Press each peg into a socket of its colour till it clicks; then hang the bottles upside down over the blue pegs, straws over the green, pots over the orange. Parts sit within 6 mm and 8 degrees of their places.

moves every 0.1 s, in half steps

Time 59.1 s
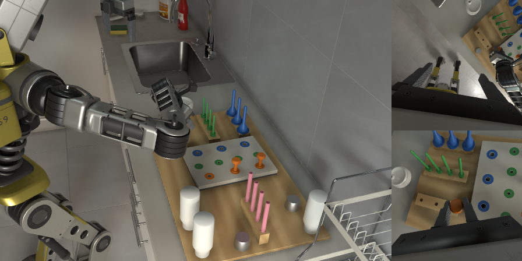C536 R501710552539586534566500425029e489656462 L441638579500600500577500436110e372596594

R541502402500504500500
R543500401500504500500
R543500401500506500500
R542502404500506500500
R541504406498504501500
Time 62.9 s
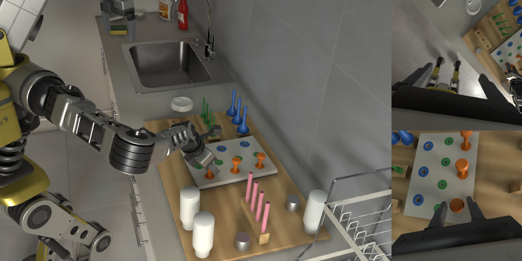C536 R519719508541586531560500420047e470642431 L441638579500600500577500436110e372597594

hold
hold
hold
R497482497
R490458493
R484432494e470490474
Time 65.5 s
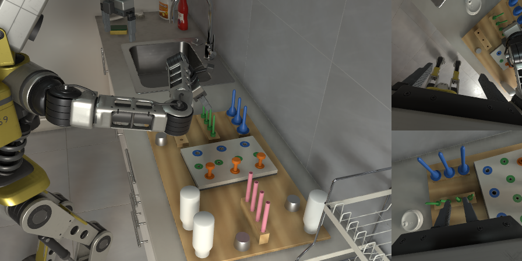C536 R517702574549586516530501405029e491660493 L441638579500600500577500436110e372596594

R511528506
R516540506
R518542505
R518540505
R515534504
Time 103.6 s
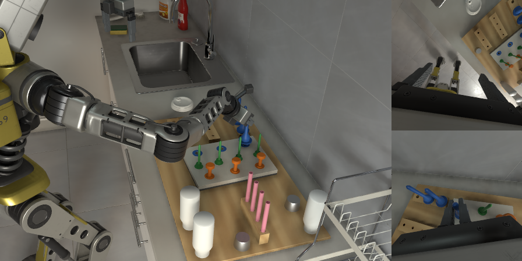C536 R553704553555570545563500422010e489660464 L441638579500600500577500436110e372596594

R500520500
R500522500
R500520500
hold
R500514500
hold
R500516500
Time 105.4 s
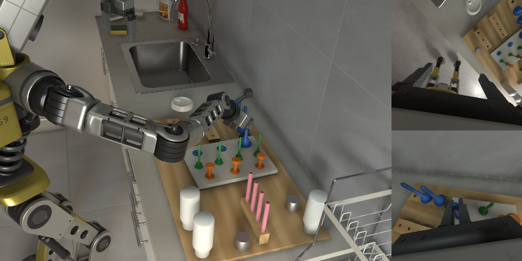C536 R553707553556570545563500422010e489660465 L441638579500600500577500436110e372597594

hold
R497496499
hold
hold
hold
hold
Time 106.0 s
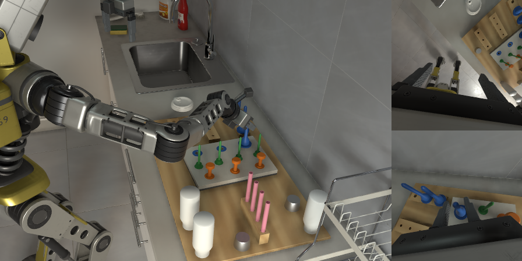C536 R553707553555571544562500422033e489660465 L441638579500600500577500436110e372596594

R500478500
R500450500
R500422504
R496412515
R486438551497498503500
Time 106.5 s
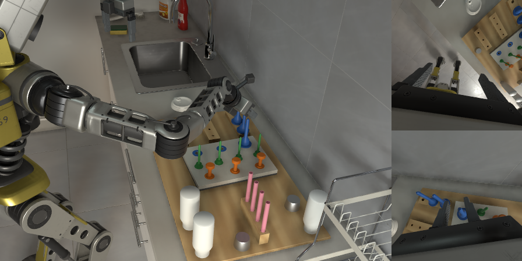C536 R553692554555571544562500422033e490657465 L441638579500600500577500436110e372596594

R476476586494498507500
R472498606493500508500
R471504604493500508500e505498606
R472512597493500508500
R477524583494500507500
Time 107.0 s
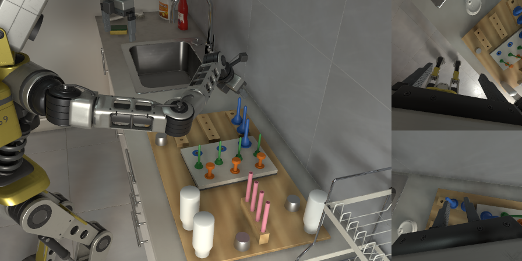C536 R546690579549577540563500422033e492657491 L441638579500600500577500436110e372596594

R486540551
R494544516498500501500
R499530498
hold
hold
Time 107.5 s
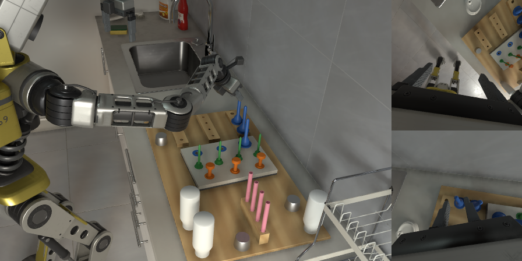C536 R544698586548579538563500422033e491660498 L441638579500600500577500436110e372596594

hold
R507512506
R511526510
R515538513
R518540516
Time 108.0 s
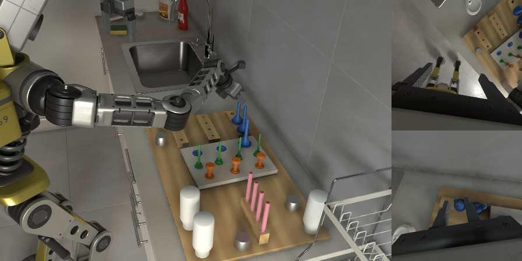C536 R546703588548579539563500422033e490661501 L441638579500600500577500436110e372596594

R517538514
R514532511
R509518505
hold
R500500500
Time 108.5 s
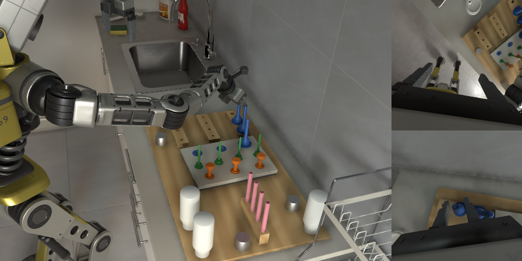C536 R549709590548579539563500422033e488663505 L441638579500600500577500436110e372596594

R500500500500500500467
hold
hold
hold
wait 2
R498480501
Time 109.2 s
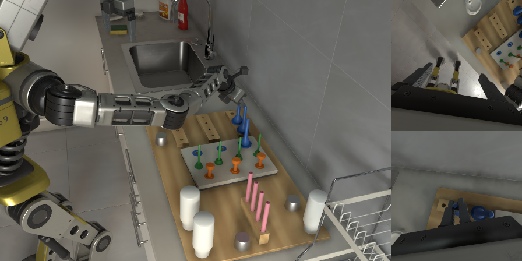C536 R549709590548579539563500422011e488664505 L441638579500600500577500436110e372596594

R500458500
R500438500
R499428498
R497414493
R494406483
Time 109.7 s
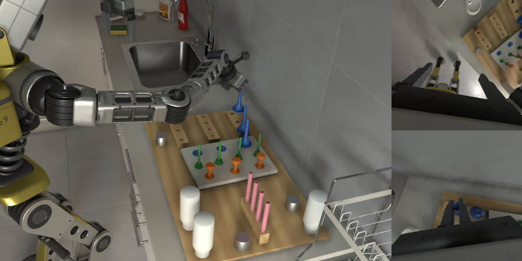C536 R549693589548579539563500422011e490657504 L441638580500600500577500436110e372596594

R488410464500502500500
R480424443500506500500
R472446425501510502500
R469468413501512502500
R465488406498512501500
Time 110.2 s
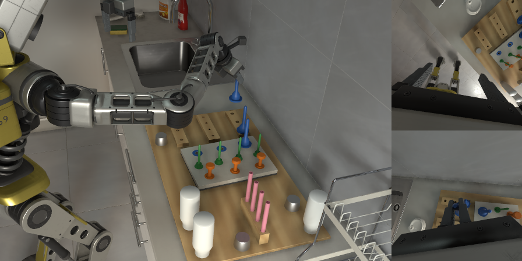C536 R544675576550578537559500419011e493651488 L441638579500600500577500436110e372596594

R465504404498512501500
R465520406501514502500
R468538411501514502500
R473560427498510501500
R479580444498506501500
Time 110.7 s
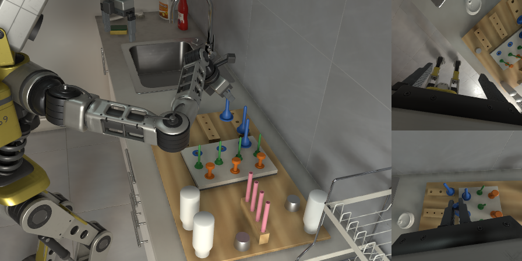C536 R534681550554578530548500412011e490653464 L441638579500600500577500436110e372596594

R486592465
R494592483
R497574495
R499552498
R500528500
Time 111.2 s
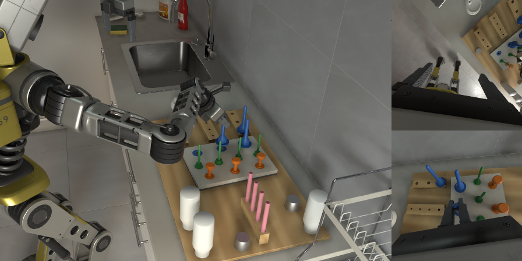C536 R532702545554579529547500412011e488656458 L441638579500600500577500436110e372596594

R500514500
hold
hold
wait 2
R498502501
R498506501e502496504
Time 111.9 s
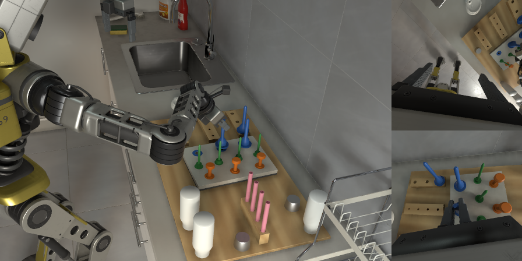C536 R532704545554579529547500412011e488657458 L441638579500600500577500436110e372596594

R498514501e502498504
R502518499e501500502
R499524498
R500520500
hold
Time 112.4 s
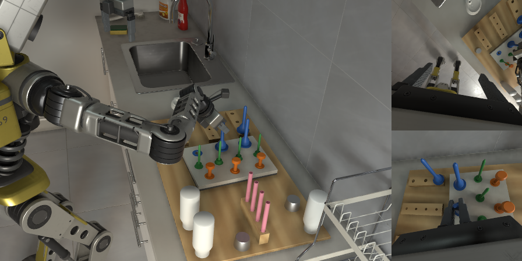C536 R532707545555578529547500412011e488656458 L441638579500600500577500436110e372597594

hold
R500524500
R500534500
R500536500
hold
hold
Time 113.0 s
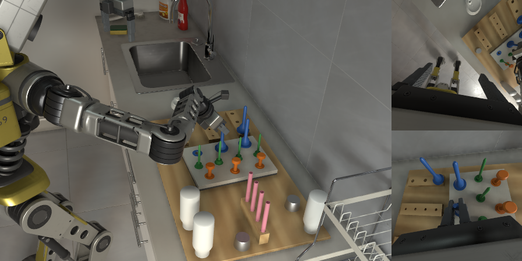C536 R532708545555578530547500412011e488657458 L440638579500600500577500436110e372597594

R499512498
R499500498
R499496498
hold
hold
hold
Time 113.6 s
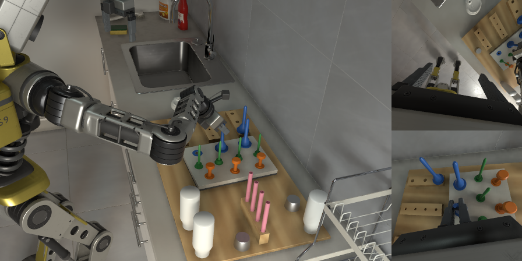C536 R532708545555578530547500412011e488657458 L441638580500600500577500436110e372597594

R497496499499502503523
hold
hold
R500500500
hold
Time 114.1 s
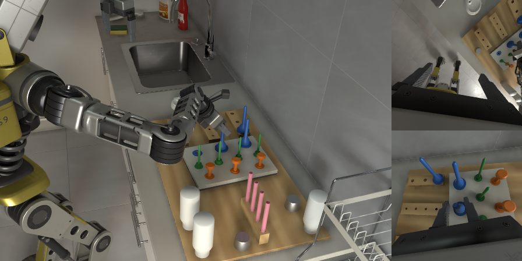C536 R532707545554579529547500412034e488657458 L441638579500600500577500436110e372597594

hold
hold
R502478499
R503452503
R511432519498498501500
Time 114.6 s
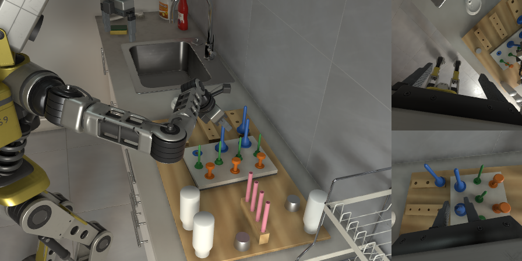C536 R532702545554579529547500411034e488656458 L441638579500600500577500436110e372597594

R524430542497494503500
R540454567496492506500
R549486583495492509500
R553504590493490510500
R551508587493490510500
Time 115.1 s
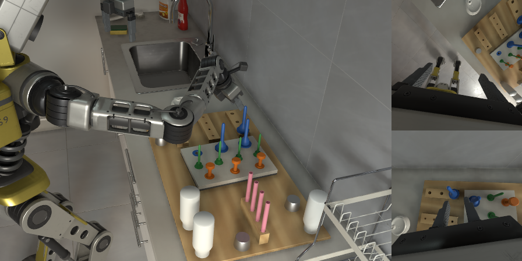C536 R543693563546584529553500415034e492656479 L441638579500600500577500436110e372597594

R537520562496494506500
R523530536499496503500
R510524513
hold
R502500499
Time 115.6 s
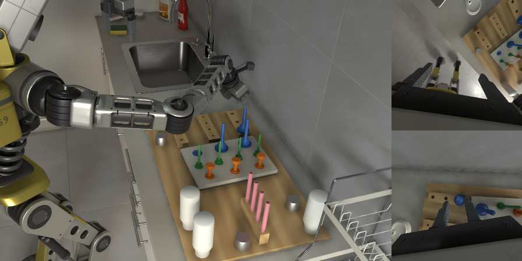C536 R548698572542586529556500417034e492658492 L441638579500600500577500436110e372597594

R502500499
R503502501
R506514504
R510528507
R513538509
